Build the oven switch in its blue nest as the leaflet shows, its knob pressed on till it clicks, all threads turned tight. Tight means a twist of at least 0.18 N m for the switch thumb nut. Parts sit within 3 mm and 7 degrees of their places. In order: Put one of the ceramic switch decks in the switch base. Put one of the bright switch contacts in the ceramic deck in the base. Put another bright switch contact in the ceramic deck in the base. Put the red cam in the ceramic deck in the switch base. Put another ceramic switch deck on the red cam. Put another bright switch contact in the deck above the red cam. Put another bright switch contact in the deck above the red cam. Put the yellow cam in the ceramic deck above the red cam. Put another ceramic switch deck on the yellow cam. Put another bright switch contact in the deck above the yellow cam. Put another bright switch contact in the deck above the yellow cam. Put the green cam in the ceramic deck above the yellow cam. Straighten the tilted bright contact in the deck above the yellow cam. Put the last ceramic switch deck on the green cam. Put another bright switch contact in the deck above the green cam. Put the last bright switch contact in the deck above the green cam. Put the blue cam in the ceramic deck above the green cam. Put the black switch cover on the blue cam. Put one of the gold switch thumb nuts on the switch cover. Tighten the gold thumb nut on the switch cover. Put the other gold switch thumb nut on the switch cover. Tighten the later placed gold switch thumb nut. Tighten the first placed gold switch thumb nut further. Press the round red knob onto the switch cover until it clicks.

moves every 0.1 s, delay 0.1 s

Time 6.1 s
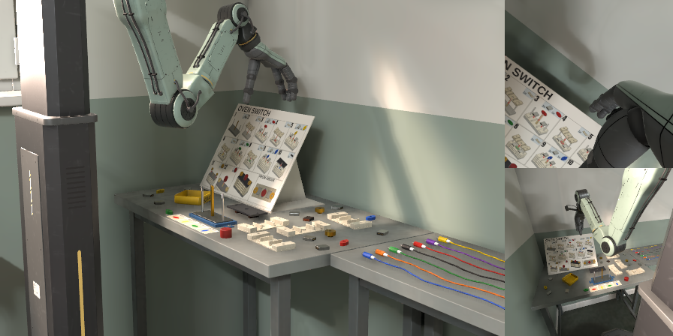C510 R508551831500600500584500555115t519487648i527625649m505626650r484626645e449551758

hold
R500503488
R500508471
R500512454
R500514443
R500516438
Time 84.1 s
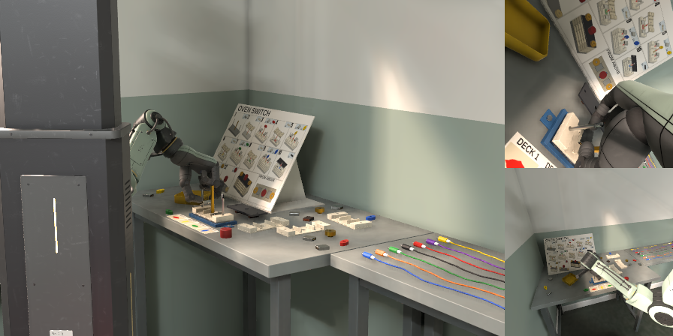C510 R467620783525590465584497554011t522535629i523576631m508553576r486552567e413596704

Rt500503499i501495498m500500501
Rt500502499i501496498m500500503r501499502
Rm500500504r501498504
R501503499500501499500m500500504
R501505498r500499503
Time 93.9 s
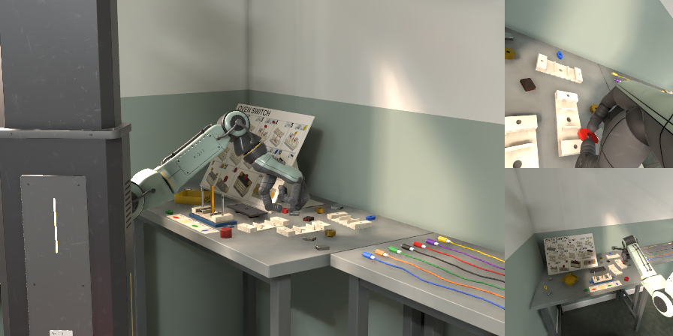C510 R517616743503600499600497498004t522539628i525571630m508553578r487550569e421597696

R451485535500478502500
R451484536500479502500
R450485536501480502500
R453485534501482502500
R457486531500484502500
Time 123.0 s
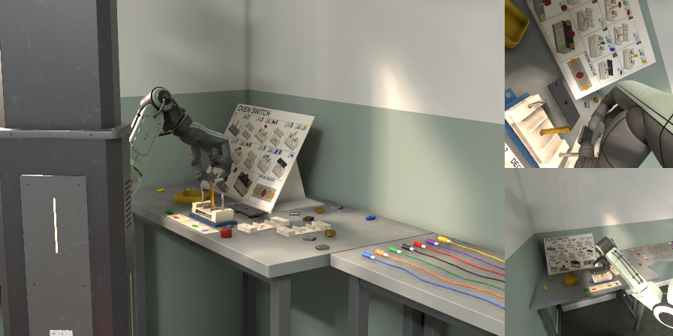C510 R476604770532589466576497564012t522534629i524576631m508554576r487552568e414597699

R501535498499509499500
R500520499499504499500
Rm500500499
R500501500500500500500t500503498i500496498
Rt500502499i500497499m500499502r500499501
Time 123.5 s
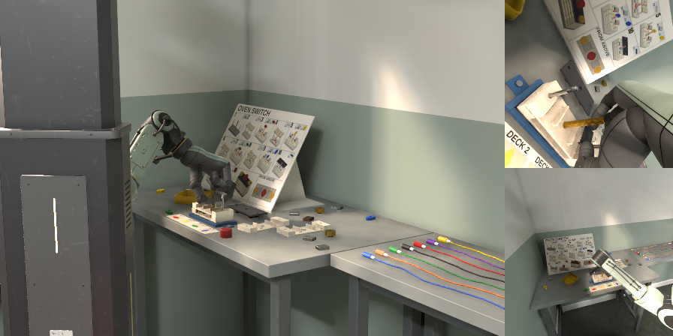C510 R476617769529587461584497555012t522534629i524576631m508554576r487552568e412597696

R500500500m500499504r500499503
R501501499m500499504r500499503
R501503497m500499503r500499503
R501505497m500500502
R501505499
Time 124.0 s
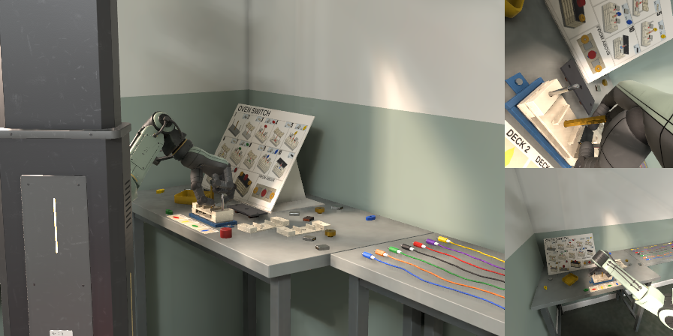C510 R477618768529587461584497555011t522534629i523576631m508553580r487550572e412598695

R500504501
R499503502
R500504502
R501504501
R500504500
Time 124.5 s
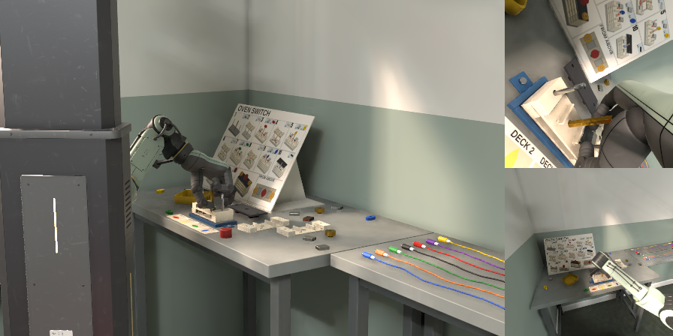C510 R477620769529587461584497555011t522534629i523576631m508553581r487550572e412598694

R499503499
R498503499
R498502499
hold
R501501500
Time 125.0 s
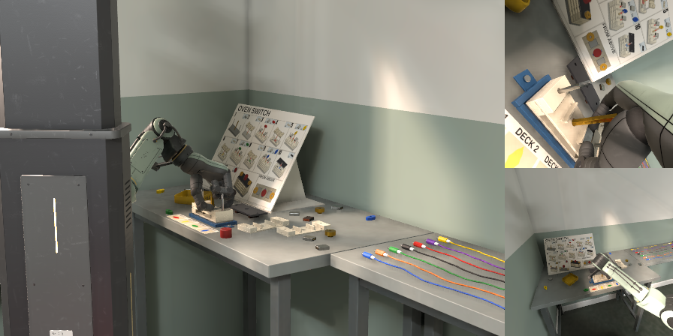C510 R476622768529587461584497555011t522535629i523576631m508553581r487550572e412598694

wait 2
Rm500500501r500500501
hold
Rm500499500
Rm500500499r500500499
Rt500501499i500499499
Rt500499500i500501500m500501500r500500501
Rm500500501r500500501
Ri500501500
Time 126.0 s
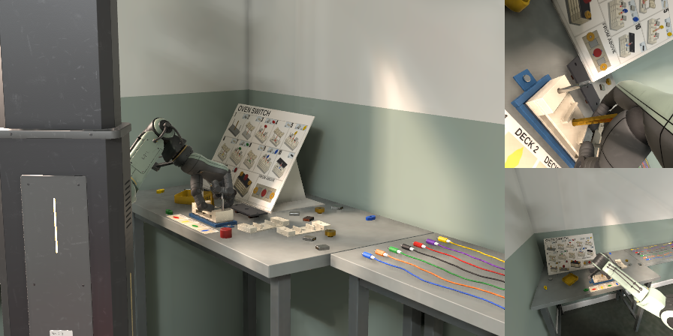C510 R477622768529587461584497555011t522535629i523576631m508553581r487550572e412598694

Rt500498500i500501500
Rt500497500i500503500
Rt500496500i499506500m500500501r500500501
Rt500498500i499505500m500500504r500499504
Rm500500505r500499506
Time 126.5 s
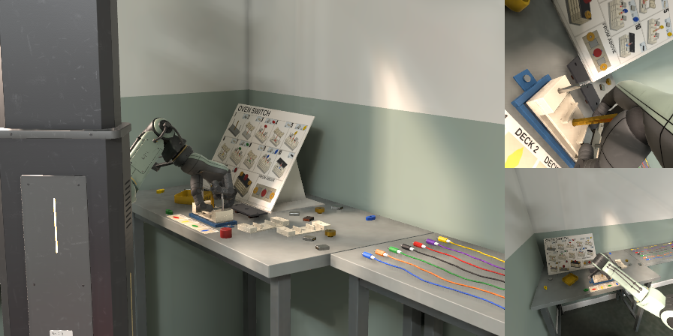C510 R477622768529587461584497555017t522531629i523580631m508553582r487550573e412598694

Rm500500505r500498506
R501488499t500498500i500502500r500500505
R501470499m500500502r500500506
R494459510501494501500r500500502
R483460526502485501500r500500499
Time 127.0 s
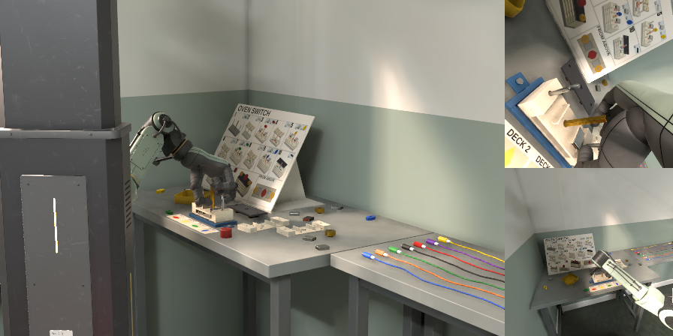C510 R477615768529587461584497555021t522528629i523584631m508553589r487548581e412598696

R474473540502479502500
R469488548501475502500
R469497551501473502500
R470500551502472503500
R473500550503472504500
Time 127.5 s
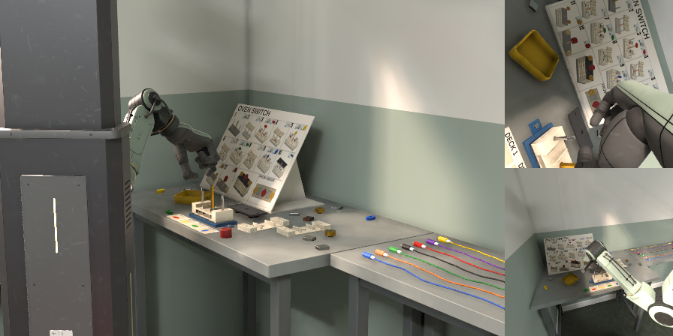C510 R464603790539589476556498583022t522528629i523585631m508553589r487548580e413596705

R476501550502472504500
R480500550502472503500
R484500550502472503500
R488501551501472504500
R491501552501471504500
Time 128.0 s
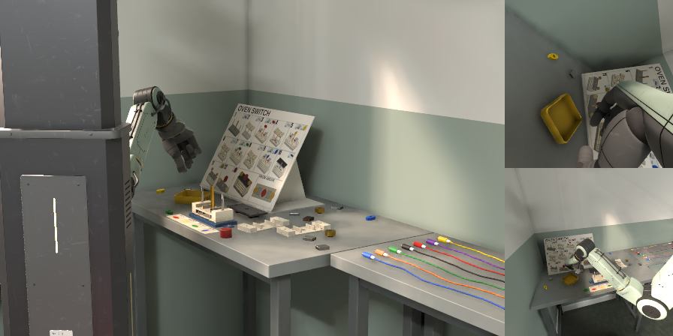C510 R451603818541591499507498600022t522528629i523585631m508553589r487548580e415594716

R495500553501471504500
R498500554500472504500
R500502551500475504500
R502504545500479503500
R502505540500481503500
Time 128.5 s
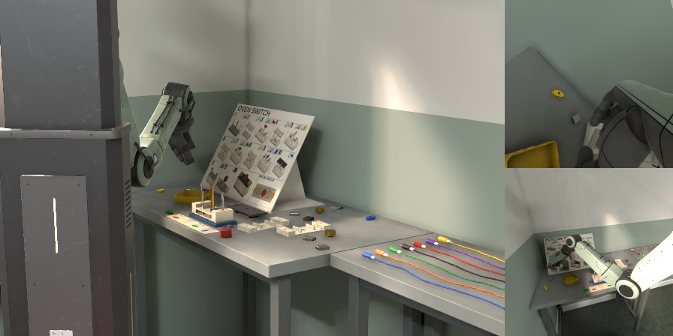C510 R447604847531594516457498590022t522528629i523585631m508553589r487548580e425584738

R502509534501483503500
R502514527501486502500
R502517523500488502500
R502517523500489501500
R502519520500489501500
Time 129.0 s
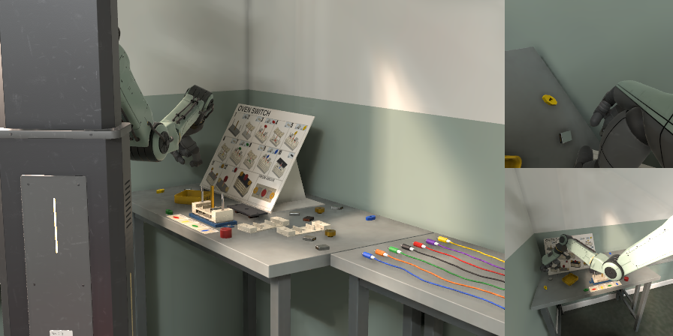C510 R447609865521595523432497574022t522528629i523585631m508553589r487548580e432571753

R501523513500489501500
R502527507499490501500
R501521504499493501500
R500509502
hold
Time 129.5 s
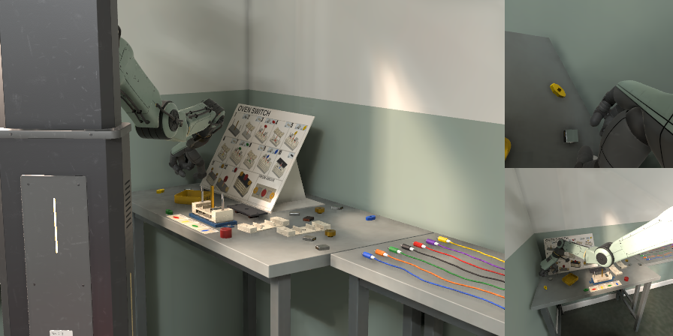C510 R448621872515596525420497560022t522528629i523585631m508553589r487548580e437558763

hold
R500500499500502500500
R500502499500511500500
R499504500501521500500
R497504500501525500500
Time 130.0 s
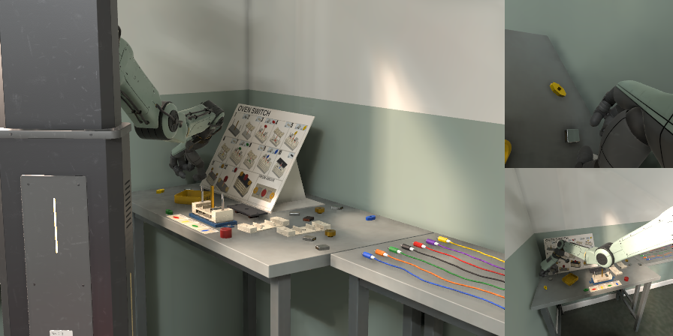C510 R448622872516596524424497565022t522528629i523585631m508553589r487548580e436561762

R498503500500526500500
R498503501500526499500
R499504501500526499500
R498504501501526500500
R498504501501526499500
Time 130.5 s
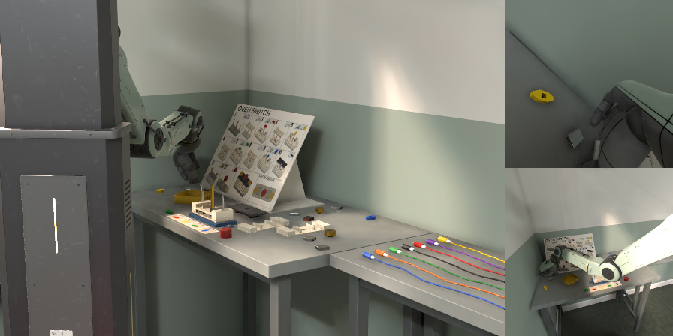C510 R447624872526596513463497593022t522528629i523585631m508553589r487548580e427571755

R499505501500523499500
R499508501500519499500
R500510500500511499500
R500511500
R500508500
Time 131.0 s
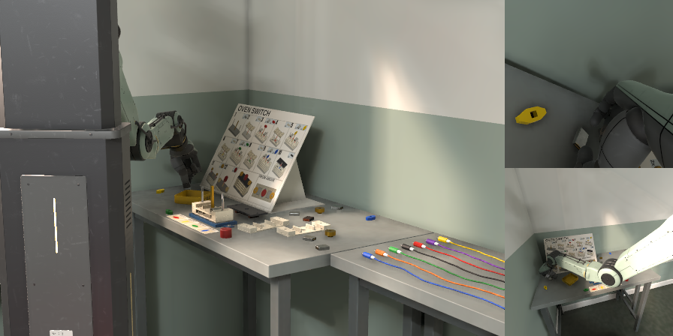C510 R447628872530595503500496600022t522528629i523585631m508553589r487548580e421572755

R499503500500500500500t500502500i500498500
R499501500t500505500i500494500
hold
Ri501494500
Rt500502500i501494500
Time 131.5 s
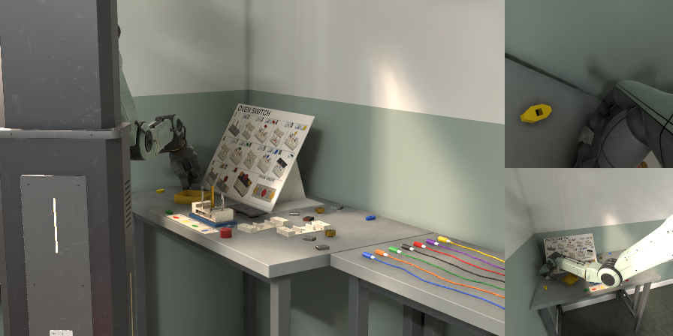C510 R447630872530595503501497600015t522532629i523580631m508553589r487548580e421572755

Ri501494500
Rt500502500i500497500
Rt500500499i500498499r500500499
Rt501502498i501497497m500500497r500500497
Rm500500496r500500496
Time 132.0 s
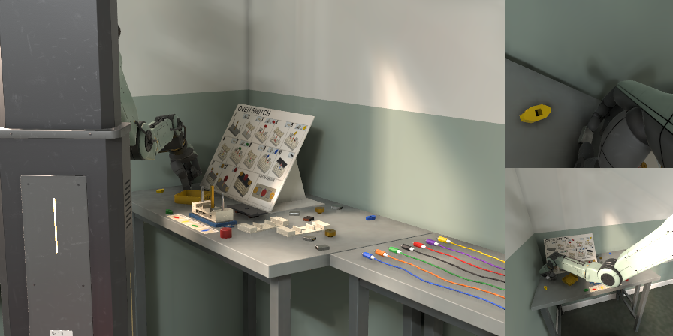C510 R447630872530595503500496600012t522533629i524575631m508553589r487548580e421572755

Rt501505499i501494498m500500496r500500496
Rt500504499i500495499m500500496r500500496
Rt500502499i500496499m500500496r500500497
Ri501495498m500500496r500501497
Ri501496498m500500498
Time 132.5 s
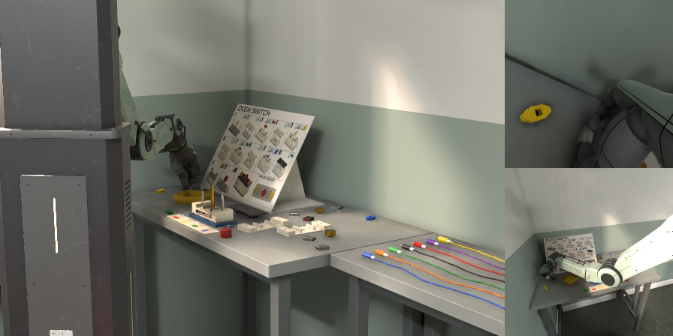C510 R447630872530595503500496600011t522534629i523575631m508553583r487548573e421572755

Ri501495498
R500497500m500500501r500501500
R500493500r500500501
R500490500
R500489499
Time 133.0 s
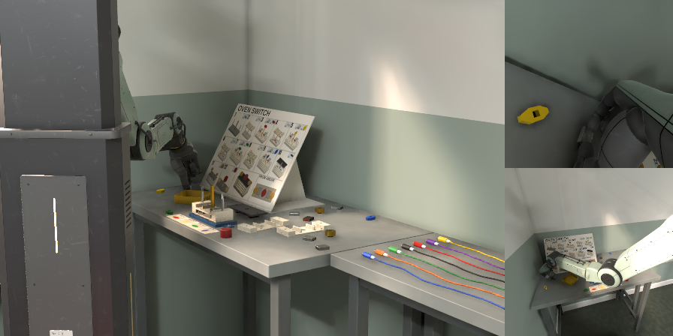C510 R447628872530595503500497600011t523534629i524575631m508553581r487550572e421572755

R501482499500502500500
R501474498500505499500
R501460493500509499500
R502450485499511498500
R506448473499513498500
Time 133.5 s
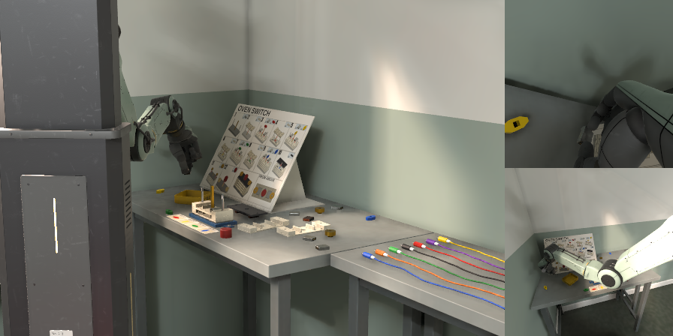C510 R447612869531595501510496599011t523534629i524575631m508553582r487549573e419572754

R509453462499515498500t500502499
R511463453498517498500t500503499i501494498m500500498r500501499
R512473447497517497500t500503498i501494497m500500497r500501498
R513483443497518497500t500504498i501494497m500500497r500501497
R513490440497518498500m500501497r500501497
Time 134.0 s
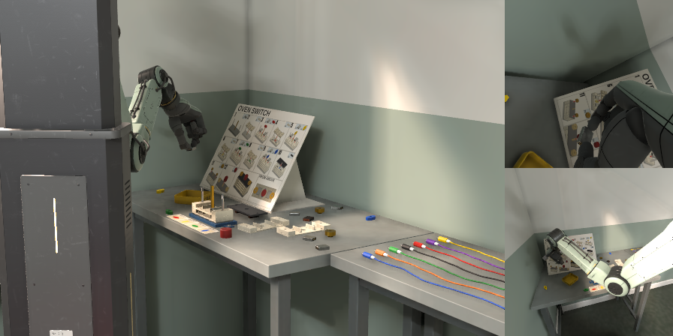C510 R453592845533594491538496593011t523534630i524575631m508553579r487550571e417578747

R514495439497518498500
R514498439497518497500m500501498r499501498
R515500439496518497500
R515501439496517498500
R515504439497517499500
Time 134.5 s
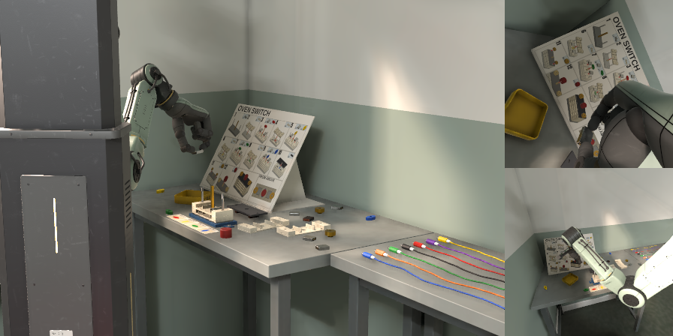C510 R461589812532592477565496576012t523534630i524575631m508554576r486552568e416587733

R514509440497516499500
R513522446496515498500
R511535456496513498500
R506546475497509499500
R502549491
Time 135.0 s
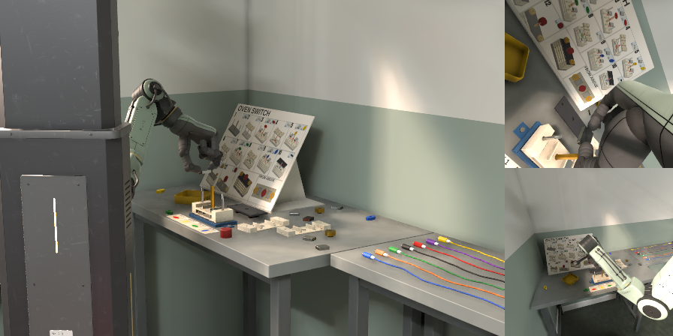C510 R467601783526591466583497556012t523534630i524575631m508554576r486552567e415594714

R501541499
R500529500
R500515500
Rt499503498i501495498
Rt499502498i500496498m500499501r500499501
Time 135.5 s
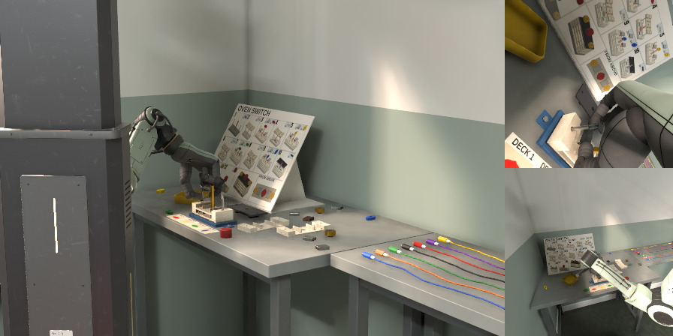C510 R468617783526590465584498555012t523534630i524575631m508554576r486552567e413596705

Rm500499503r501499503
Rm500499504r501499504
Rm500499504r500499503
R500501499500501500500
R500504498
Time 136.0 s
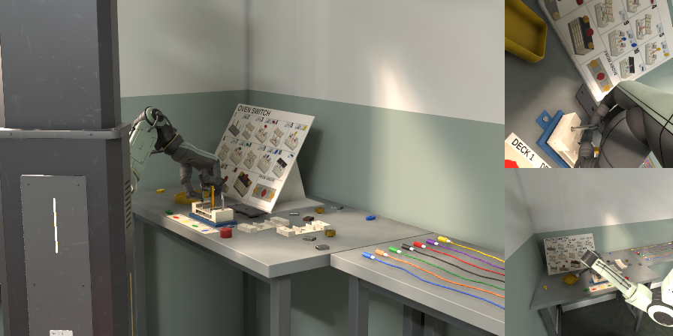C510 R468617783526590465584497554011t522534629i523575631m508553581r486550572e413596705

R500505498
R500505499
R500504501
R499504502m500500501r500500501
R499504502
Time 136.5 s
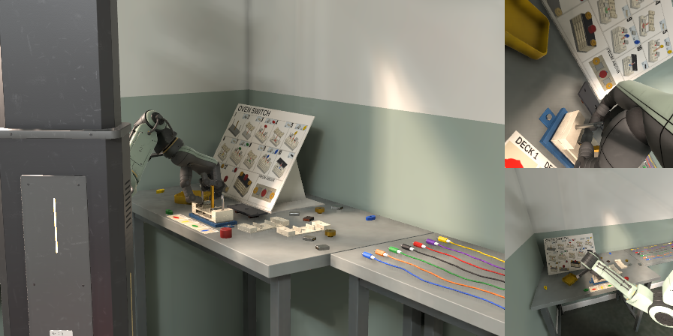C510 R468619782525590465584498554011t522534629i523575631m508552581r486550572e413596704

R501504501
R501504500
R499503500
R498502499
R498502498
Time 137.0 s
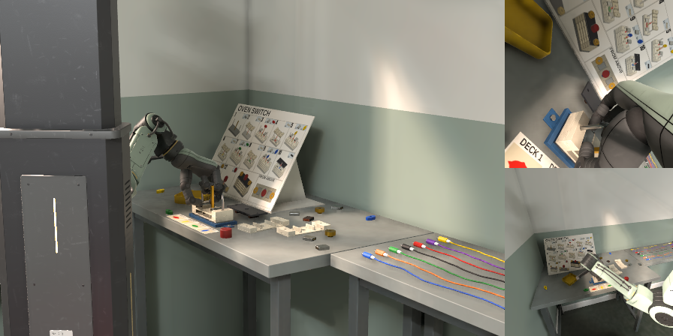C510 R468621783525590465584497554011t522534629i523575631m508552582r486550573e413596704

R499502499
R500502500
R501502500m500500499
Rt500502499i501494498r500500499
Rm500501498r500500498
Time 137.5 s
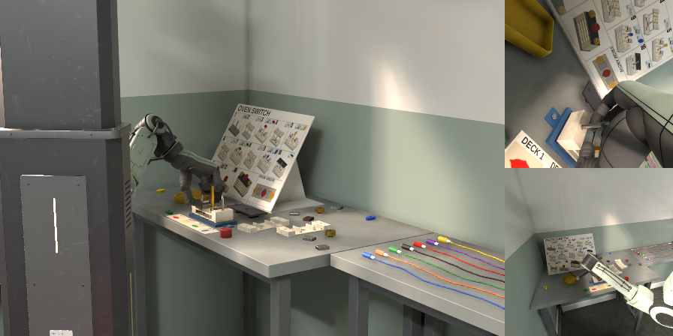C510 R467622782525590465584498554011t522534629i523576631m508552582r486550573e413597703

Rt500503498i501493497m500501497r500501497
Rm500500497r500501497
Rt500502499i500496499m500500499r500500499
Rt500499500i500499500m500500502r500499502
Ri500501500
Rt500499500
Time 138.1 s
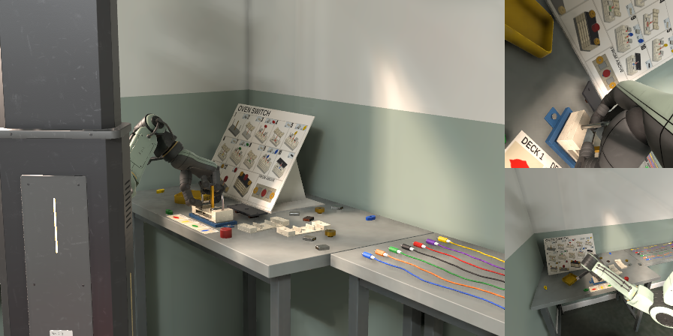C510 R467622782525590465584497554011t522534629i523576632m508553579r486550570e413597703

Rt500498500i500502500
Ri500502500
Rt500494500i499505500
Rt501494500i499505499m500499504r500499504
Rm500499506r500499506
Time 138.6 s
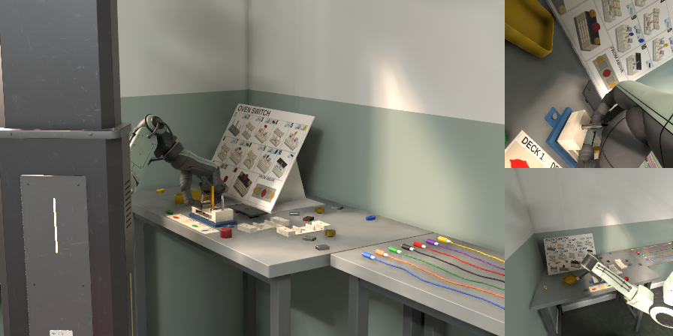C510 R468622782525590465584498554018t521529629i523580631m508553581r486550572e413597703

Rm500500507r500499506
R499491501t501495500i499504500r500500504
R498474503501498500500t501494500i499505500m500500503
R493463513503496501500t500497500
R486462529505495503500t500502500
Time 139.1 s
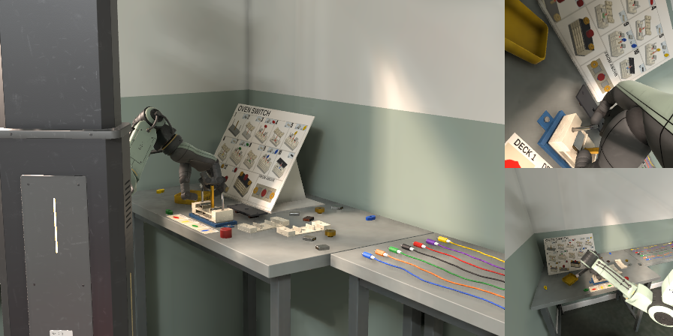C510 R467615784526591466583497556029t522522629i522586631m508552589r486549579e413596705

R480470542505494504500r500500501
R476481550505493505500t500503500
R475491553506492505500t500501500
R475496553507491505500
R474499553507491506500
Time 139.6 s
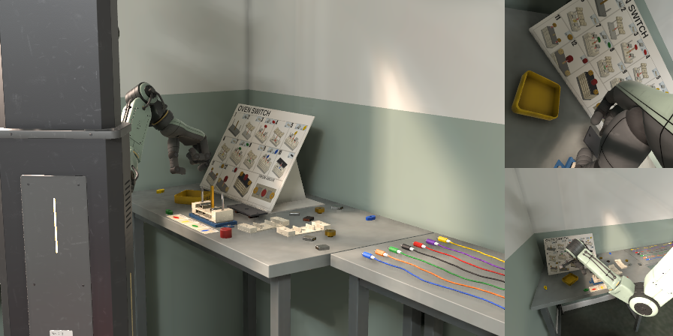C510 R455603809522595479575497566026t522525629i522587631m508552589r486549580e414592722

R474500553507491506500
R474501554507491506500
R475502554507491506500
R475504554506491507500
R475510553506492507500
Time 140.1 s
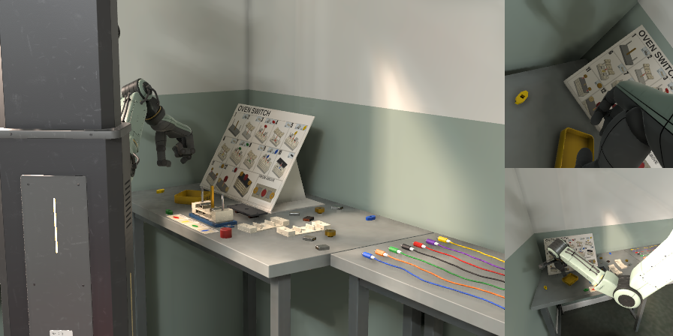C510 R440604839514599492564497577026t522525629i522587631m508552589r486549580e412585738

R477519549506492506500
R480531544506492506500
R485537533505493506500
R492538518504495504500
R497529507504497503500
